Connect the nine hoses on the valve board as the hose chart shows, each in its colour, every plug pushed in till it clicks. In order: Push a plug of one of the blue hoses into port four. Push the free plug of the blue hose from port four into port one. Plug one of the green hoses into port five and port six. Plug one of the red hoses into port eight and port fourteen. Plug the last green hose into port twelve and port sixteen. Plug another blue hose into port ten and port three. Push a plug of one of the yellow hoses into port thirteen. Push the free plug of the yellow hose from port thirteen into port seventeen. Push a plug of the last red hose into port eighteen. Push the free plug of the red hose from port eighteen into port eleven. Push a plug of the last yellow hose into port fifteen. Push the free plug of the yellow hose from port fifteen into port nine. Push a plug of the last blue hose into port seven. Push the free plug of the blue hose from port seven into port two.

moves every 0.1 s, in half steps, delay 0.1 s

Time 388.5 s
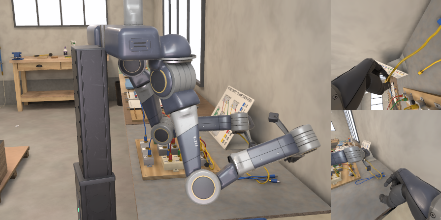C514 R587612531459576551566486574014t515526624i515567625m506544574r490541566l478539560e523607472 L578618631468553578414519452002t512465624i517441626m507455563r490458557l478459551e498609599

L520434466511512502500
L520434466511512502500
L520432466511512502500
L518430467511510502500
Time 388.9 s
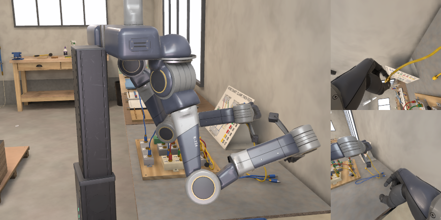C514 R587612531459576551566486574014t515526624i515567625m506544574r490541566l478539560e523607472 L583605624474547584411521460002t513465624i517441626m507455563r490457556l478458551e503606598

L515428469512508499500t505480493i502521492
L513424473513508498500t506476491i503524490
L511420477514506499500t506473489i504527488
L509418481514504499500t507470486i506530485
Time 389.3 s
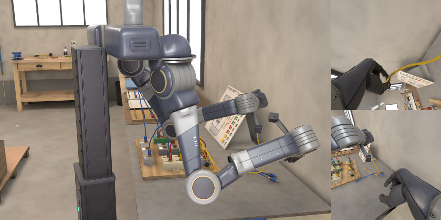C514 R587612531459576551566486574014t515526624i515567625m506544574r490541566l478539560e523607472 L588587616481538591408525470002t513465624i516442626m507455563r490457556l478458550e510602596

L507416482514504499500t507467484i507533483m500500499
L506416481514504499500t507465483i507534482
L507416480513504498500t507466483
L509416481512504499500
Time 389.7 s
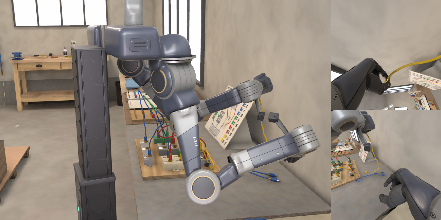C514 R587612531459576551566486574014t515526624i515567625m506544574r490541566l478539560e523607472 L590571612484528594407528476001t513464624i516442626m507455563r490457556l478458550e517596594

L507414482512504499500
L507414482512502496500
L507416482512502496500
L506416481512504499500
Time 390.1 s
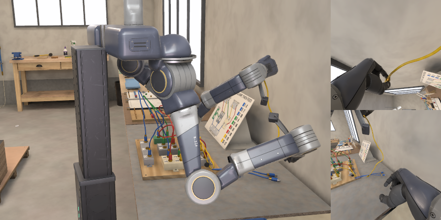C514 R587612531459576551566486574014t515526624i515567625m506544574r490541566l478539560e523607472 L593552607487520597407531481001t513464624i516442626m507455562r490457556l478458550e525589592

L506416481513504498500
L506416481512502496500t507470486i506532484
L507422482512502496500t505477491i504524489r500499499
L503452490i504524490
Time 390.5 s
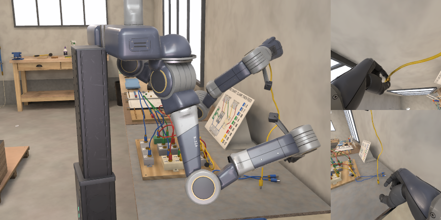C514 R587612531459576551566486574014t515526624i515567625m506544574r490541566l478539560e523607472 L595533603489511599407534486001t512464624i516442626m507455562r490457556l478458550e531579589

L497484500t506474489i505527487
Lt507471487i505531485
Lt507467484i506533482
L497500502t507466483i507534481
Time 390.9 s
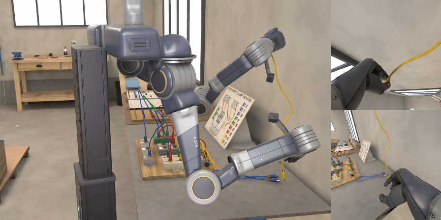C514 R587612531459576551566486574014t515526624i515567625m506544574r490541566l478539560e523607472 L596524601490507599407536488001t513464624i516442626m507455562r490456555l478458550e533576588

L496498501502500499500
L496498501
L499482498502502499500
L503452490506502498500
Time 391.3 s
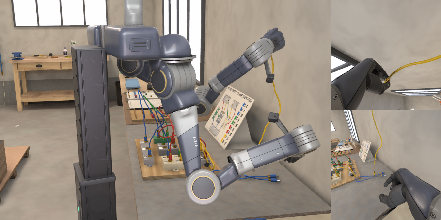C514 R587612531459576551566486574014t515526624i515567625m506544574r490541566l478539560e523607472 L596524601490506599408536488001t512464624i516442626m507455562r490456555l478458550e533576588

L505440486506502498500
L502452489504500499500
L499472496
L497486500
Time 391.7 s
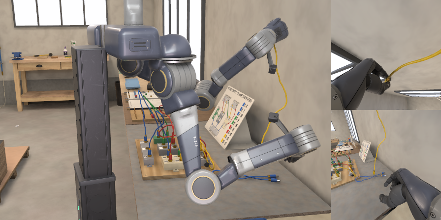C514 R587612531459576551566486574014t515526624i515567625m506544574r490541566l478539560e523607472 L597515599491503600408537490001t512464624i516442626m507455562r490456555l478458550e536569586

hold
L495500504
Lt508469486i506531484
Lt506477491i504524490m500499499
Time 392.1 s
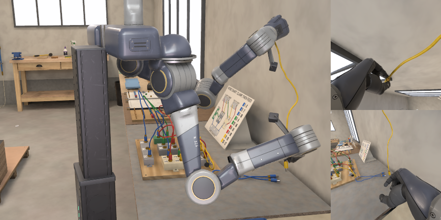C514 R587612531459576551566486574014t515526624i515567625m506544574r490541566l478539560e523607472 L598512598490502600408537490001t512464624i516442626m507455562r490456555l478458550e536568586

Lt505484495i502517494
Lt505483494i503517494
Lm500500501
hold
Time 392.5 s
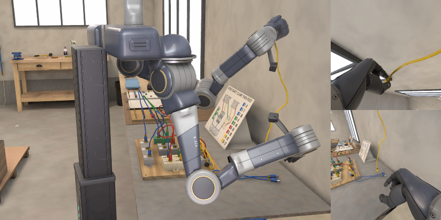C514 R587612531459576551566486574014t515526624i515567625m506544574r490541566l478539560e523607472 L598513598490502600408537490002t513465624i516441626m507454561r490456555l478458550e536568586

hold
hold
R501506492499502498500 L492500513498498497500
R506514481496504495500 L487502527494496495500
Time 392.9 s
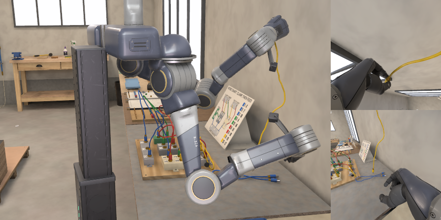C514 R587612531459576551566486574014t515526624i515567625m506544574r490541566l478539560e523607472 L598513598490502600408537490002t514465624i516441626m507454562r490456555l478458550e536568586

R512524472494506495500 L482506546490492493500t503483494
R514532465492508493500 L475510561486488491500
R512526469492506493500 L472512570482484489500
R509518478495504496500 L471512576481484487500
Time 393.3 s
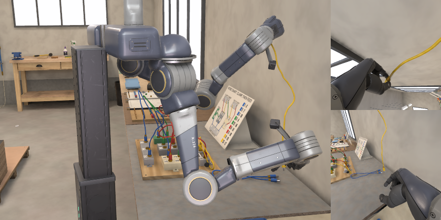C514 R591617525465579550569486571014t515527624i515567625m506544574r490541566l478539560e520608472 L594514607485510598411541482002t514465624i516441626m507454562r490456555l478458550e536570590

R505508489498502497500 L471510576482484489500
L472512573482484489500
R496498501 L474518569482486489500
L475524563482488489500
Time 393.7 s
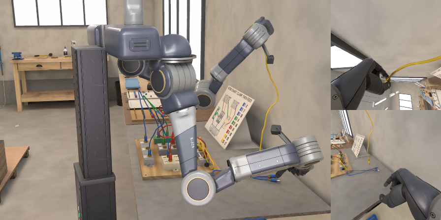C514 R592620522467581548570486570014t515527624i515567625m506544574r490541566l478539560e520608472 L588518623475526593418545465002t514465624i516441626m507454562r490456555l478458550e536571595

L479536553483492490500
L484546542484496492500
L486554535484496495500
L485558531482498496500
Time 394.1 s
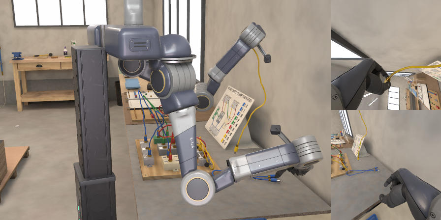C514 R592620522467581548570486570014t515527624i515567625m506544574r490541566l478539560e520608472 L584527635471540587424545454002t514465624i516441626m507454562r490456555l478458550e534575599

L487560529482498493500t502483494
L488560531482498493500
L486560532482498493500
L485560533481500494500
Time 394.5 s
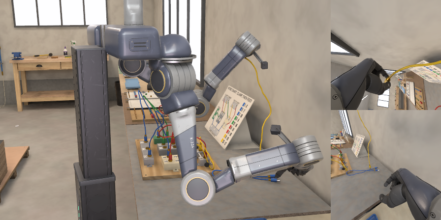C514 R592620522467581548570486570014t515527624i515567625m506544574r490541566l478539560e520608472 L583539640472551581426542448002t513465624i516441626m507454562r490456555l478458550e530582601

L481560539478500491500
L474562546475502486500
L469562555471504481500
L466562562469504478500
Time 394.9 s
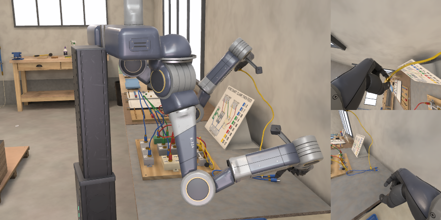C514 R592620522467581548570486570014t515527624i515567625m506544574r490541566l478539560e520608472 L579555649476567571429538441002t512465624i516441626m507454562r490456555l478458550e524589603

L464562566466504478500
L461564566466504478500
L463564564465504476500
L463564564465504476500
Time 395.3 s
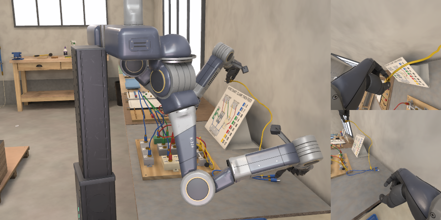C514 R592620522467581548570486570014t515527624i515567625m506544574r490541566l478539560e520608472 L572570663491585552433533434002t512465624i516441626m507454562r490456555l478458550e515597607

L462564567468504476500
L463562564468504476500
L464540559466504478500t504482493i503520492
L465514553466506478500t504479492i503523490
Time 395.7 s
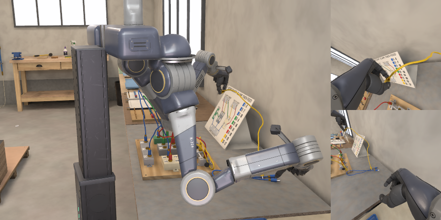C514 R592620522467581548570486570014t515527624i515567625m506544574r490541566l478539560e520608472 L565585676508596528436527428002t512465624i516441626m507454562r490456555l478458550e508602610

L459482550465506476500t505475490i505526488
L452460550462506476500t504483494i500519493
L441464555461508474500t507483494i496518492
L432486560461508474500t510484495i502517494
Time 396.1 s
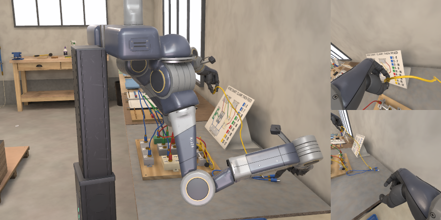C514 R592620522467581548570486570014t515527624i515567625m506544574r490541566l478539560e520608472 L557583687526597501437518424000t508464623i517442626m507454562r490456555l478458550e511596621

L432516560464506474500
L439542555468504476500t508480493i504521492
L447562546471502481500t505482493i502520492
L457576536475500483500t505478491i502523490
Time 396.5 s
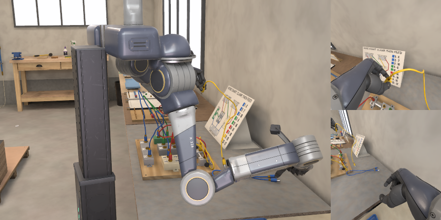C514 R592620522467581548570486570014t515527624i515567625m506544574r490541566l478539560e520608472 L544585699543586473436509424002t513465624i518441626m507454562r490456555l478458550e510590634

L466588528479500485500t505475489i503526488
L473592520482500489500t506471487i506528486
L479594515486500491500t506469485i504532483
L482594513488500491500t507466483i506534481
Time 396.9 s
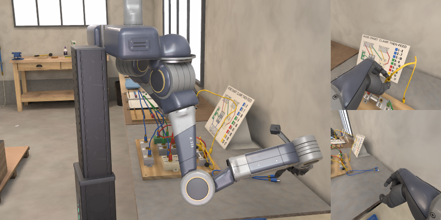C514 R592620522467581548570486570014t515527624i515567625m506544574r490541566l478539560e520608472 L537604706552575459436502423001t513464624i517442626m507454562r490456555l478458550e503593637

L487594509491498494500
L490594507495498496500
L492590503e486506501
L494582499e490504503
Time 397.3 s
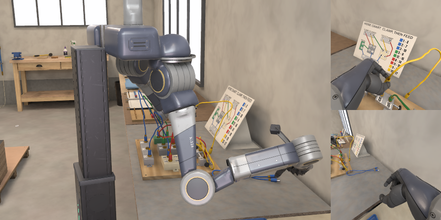C514 R592620522467581548570486570014t515527624i515567625m506544574r490541566l478539560e520608472 L535625708556569453436500423001t513464624i516442626m507454562r490456555l478458550e498595638

L497562500i507536480
L497540500t506469486i506533483
L499518498t505476491i505526488m500500499
L500506497t504484495i503519493
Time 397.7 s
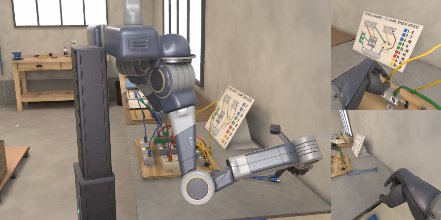C514 R592620522467581548570486570014t515527624i515567625m506544574r490541566l478539560e520608472 L534639709556569454436500423001t512464624i516442626m507454562r490456555l478458550e496596638

L500500497
hold
Lt505482494m500500501
hold
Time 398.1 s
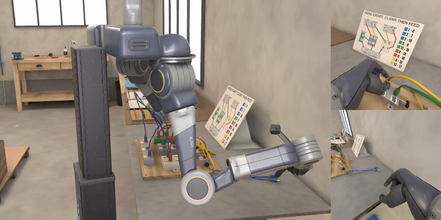C514 R592620522467581548570486570014t515527624i515567625m506544574r490541566l478539560e520608472 L534640708556569454436500423002t512466624i518443626m507454562r490456555l478458550e495596638

R500500497
L499498496
hold
hold
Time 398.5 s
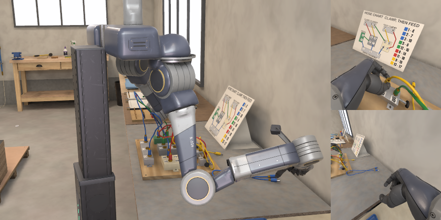C514 R592620522467581548570486570014t515527624i515567625m506544574r490541566l478539560e520608472 L534640708556569454436500423002t512466624i518443626m507454563r490456555l478458550e496596638

hold
hold
hold
hold
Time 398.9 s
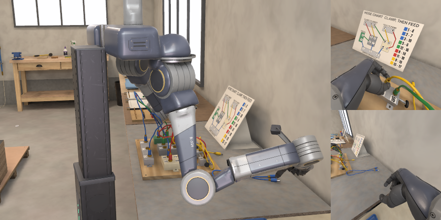C514 R592620522467581548570486570014t515527624i515567625m506544574r490541566l478539560e520608472 L534640708556569454436500423002t512466624i518443626m507454563r490456555l478458550e496597638

hold
hold
hold
hold
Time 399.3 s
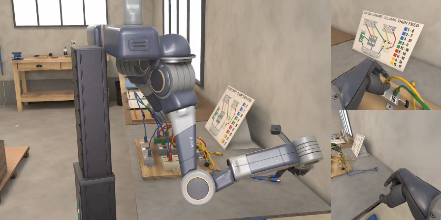C514 R592620522467581548570486570014t515527624i515567625m506544574r490541566l478539560e520608472 L534640708556569454436500423002t512466624i518443626m507454563r490456555l478458550e496597638

hold
hold
hold
L499504498494500502500t505484495i501516494
L499510498487500502500t505485496i500515495
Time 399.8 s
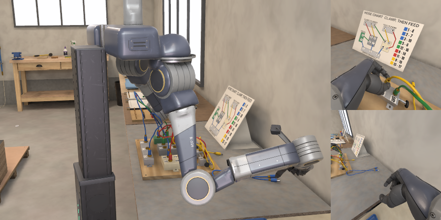C514 R592620522467581548570486570014t515527624i515567625m506544574r490541566l478539560e520608472 L534640708556569454436500423002t512466624i518443626m507454563r490456555l478458550e496597638

L497514500485500503500t505486496i500514495
L497514500487500502500t505487496i500513495
L499512498491500502500t504486496
L499514498t504487497
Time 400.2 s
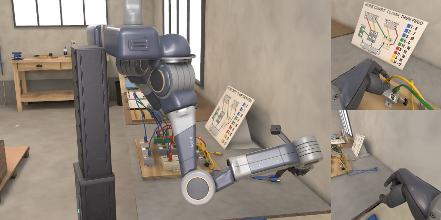C514 R592620522467581548570486570014t515527624i515567625m506544574r490541566l478539560e520608472 L534643708555565448437492423003t512467625i517443626m507454563r490457555l478458550e494595641

L500512500
L500510500i501512496
L500506500500502500500t504484495i501514495r500500501
L501504502t505482494i502516494
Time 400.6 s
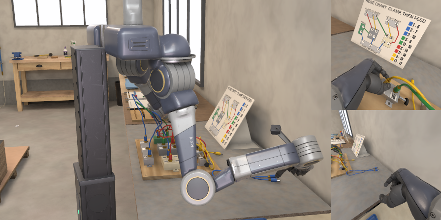C514 R592620522467581548570486570014t515527624i515567625m506544574r490541566l478539560e520608472 L534645708555565447437490423004t512467625i517443626m507454563r490457555l478458550e493594642

L501508502t505480493i503517493
L500510500t505479493i504519492
L500510497t504477492i503521491
Lt503476491i501522490
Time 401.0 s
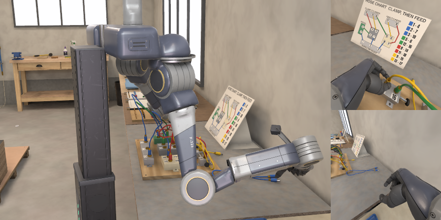C514 R592620522467581548570486570014t515527624i515567625m506544574r490541566l478539560e520608472 L534646709554565447437491423003t514467625i519444626m507454563r490457556l478458550e493594643

Li498521491
hold
L500506497
hold
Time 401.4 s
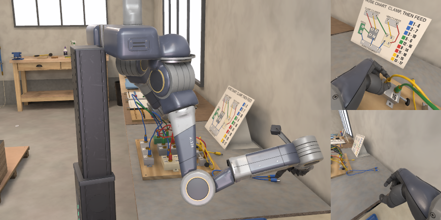C514 R592620522467581548570486570014t515527624i515567625m506544574r490541566l478539560e520608472 L534646708554565447437491423003t513466625i519444626m507454563r490457556l478458550e493594643

hold
hold
L502502499t504473490i501526488l500500501
Lt506465484i503534481
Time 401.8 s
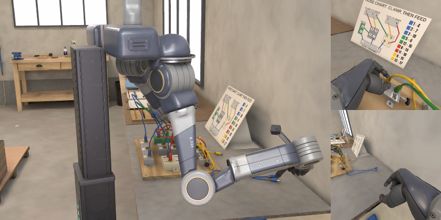C514 R592620522467581548570486570014t515527624i515567625m506544574r490541566l478539560e520608472 L534646708554565447437491423002t513466625i520443626m507454563r490457556l478458550e493594643

L502506499t506463483i504535480
L500512497
L498516497t507463482
L498518497
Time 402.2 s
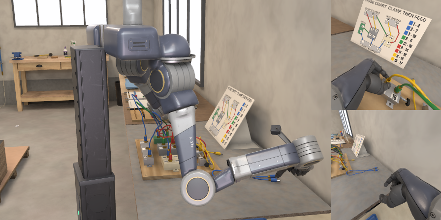C514 R592620522467581548570486570014t515527624i515567625m506544574r490541566l478539560e520608472 L534646709554565447437491423002t512466625i517444626m507454563r490457556l478458551e493594643

L498518497
hold
hold
hold
L500508497503502508500t506466484i506532482m500501501r500501500
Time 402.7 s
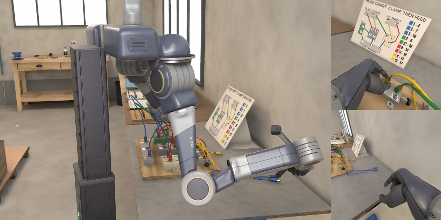C514 R592620521467581549570486570014t515527624i515567625m506544574r490541566l478539560e520608472 L534647709555565448437492423002t513466625i517444626m507454563r490457556l478458551e492593644

L502500496511500515500t504480493i503518492m499500503r500501502l500500502
L502496493515500521500t503497498i500501498m499503507r500501505l501503505
L502494493521502525500t502503500i498494500m500501506r500502508l501503506
L504486492528502529500t502503500i496494499m500500506r500502508l501502506
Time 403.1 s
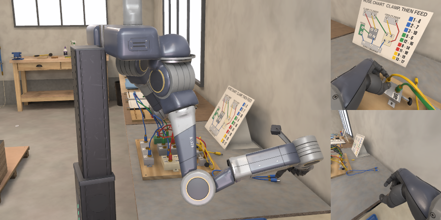C514 R592620522467581548570486570014t515527624i515567625m506544574r490541566l478539560e520608472 L534647708548574453438491422002t513466625i519442626m506455566r490458558l478459553e495596638

L504476492534500532500t502503500i497495499m500500503r500501506
L506474491533500535500i499498500m500500502r499500504
L506478491534502537500t500501500m500500502r500500501l500500501
L506488491537502537500t500499500m500500502
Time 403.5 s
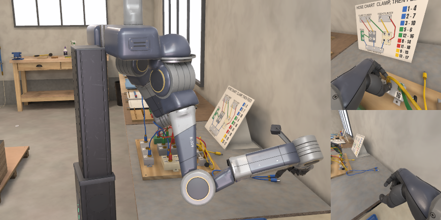C514 R592620522467581548570486570014t515527624i515567625m506544574r490541566l478539560e520608472 L535644708528592472439495421008t515470624i515437625m506456572r490459567l479461559e498602626

L505494494535500534500t500496500i501504500m500500502r500500499
L502496496520500520500t500495500i501506500
L500498497t500495500i501506500m500500501
Lt499496500i500506500
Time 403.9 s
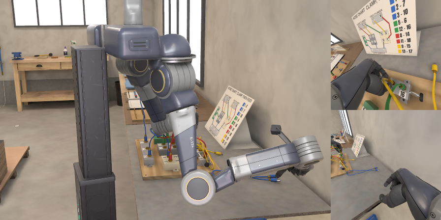C514 R592620522467581548570486570014t515527624i515567625m506544574r490541566l478539560e520608472 L535642707505600495440499420004t515467624i516439626m506456574r490460566l478461559e497606618

Lt499496500i500506500
Lt500501500
Lt501496499i501505498r500500499
Lt501491497i502509496m500500497r500500497l501499498
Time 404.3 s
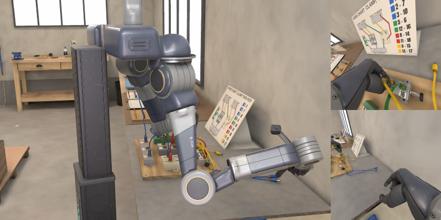C514 R592620522467581548570486570014t515527624i515567625m506544574r490541566l478539560e520608472 L535642707505600495440499420000t515465625i516444627m506456574r490460566l478461559e497606618

L497502500t501486496i502511495
L497508500t501486496i502513495m500500497r500500497l501499497
L494514499m500500497r500500497
L493522498m500500497l500500498
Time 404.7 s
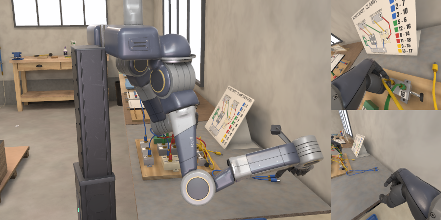C514 R592620522467581548570486570014t515527624i515567625m506544574r490541566l478539560e520608472 L535642707505600495440499420000t515464624i516445625m506456571r490459564l479460557e497606618

L493530498m500500497r500500497l500500498
L493534498m500500497l500500498
L493536498
L492536499m500500497r500499497l500499498
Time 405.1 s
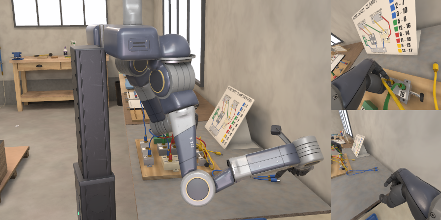C514 R592620521467581549570486570014t515527624i515567625m506544574r490541566l478539560e520608472 L535644707506600496440500420000t515464624i516445625m507456568r490460561l479460555e496606617

L490536497
L489536495m500500497r500499497l500499498
hold
hold
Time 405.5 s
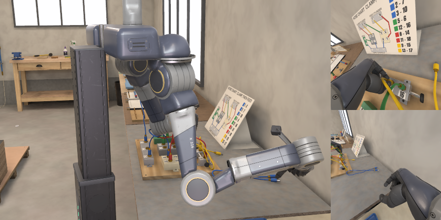C514 R592620521467581549570486570014t515527624i515567625m506544574r490541566l478539560e520608472 L535645708507600497440501420000t516463624i516445625m507456565r490459558l478459552e496606617

L490534497m500499499r500499499l500499499
L496516498t501490496i502510496m500499500r500499500l500499500
L499498498t500498499i500501499m500501503r500500503l500500502
L498492501t500507500i499491500m500501508r500503505l501502504
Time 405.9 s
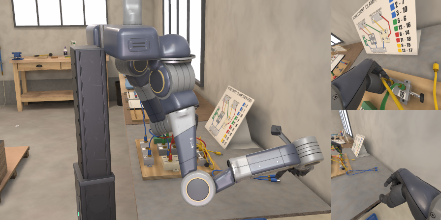C514 R592620521467581549570486570014t515527624i515567625m506544574r490541566l478539560e520608472 L535644708506600496440500420000t515464624i516445625m507455563r490458556l478458551e496606618

L496488501t500509500i499489500m500501509r500502508l501502505
L489478505t500509500i499487500
L481468511t499505500i499494500m500501503
L471452514t500502500m499500502r500500502l500500502
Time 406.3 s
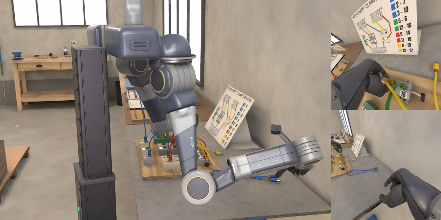C514 R592620522467581548570486570014t515527624i515567625m506544574r490541566l478539560e520608472 L534642708505600494440499420011t515472624i515435625m507456572r490460564l479460556e497606618

R500498503 L467442512r500500501e513488518
R505494514495498496500 L476446508l500500502
R513490528487496489500 L487450499
R524482549476490478500 L490434493501504502500l500501501
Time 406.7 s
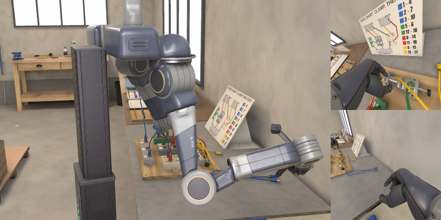C514 R593619523468582547569486571014t515527624i515567625m506544574r490541566l478539560e521608472 L529631711505600495440499420014t515474624i515433625m506457574r490460566l479460558e499603622

R535474571468486469500 L490410490503508500500
R543470585463484463500e586458489 L491396487502512499500
R546468593463482460500 L494392482502516499500
R547466597466482460500 L497392475502522499500
